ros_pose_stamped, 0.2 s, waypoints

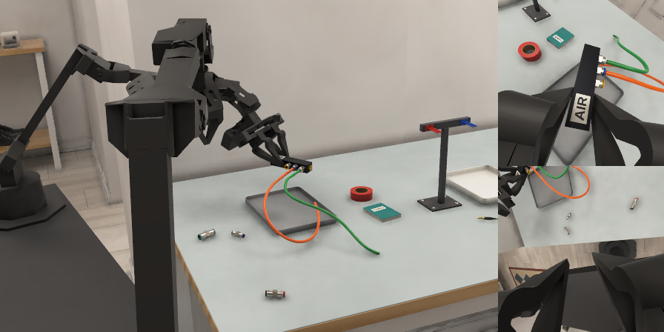R 327 -32 1096, 15 33 -93, -8 -93 -35, 30. L 611 163 925, 29 -58 -76, -91 -41 -3, 22. Camera -101 -1000 1423, 44 83 -35, 87 -49 -6
right_pose: {position: {x: 0.3272, y: -0.0319, z: 1.0960}, orientation: {x: -0.981, y: 0.054, z: -0.065, w: 0.173}}
right_gripper: {position: 0.0305}
left_pose: {position: {x: 0.6109, y: 0.1625, z: 0.9246}, orientation: {x: 0.784, y: -0.517, z: 0.298, w: 0.174}}
left_gripper: {position: 0.0217}

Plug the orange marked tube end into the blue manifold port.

right_pose: {position: {x: 0.3272, y: -0.0318, z: 1.0966}, orientation: {x: -0.981, y: 0.054, z: -0.065, w: 0.173}}
left_pose: {position: {x: 0.6183, y: 0.1698, z: 0.8667}, orientation: {x: 0.787, y: -0.512, z: 0.297, w: 0.173}}
left_gripper: {position: 0.0180}
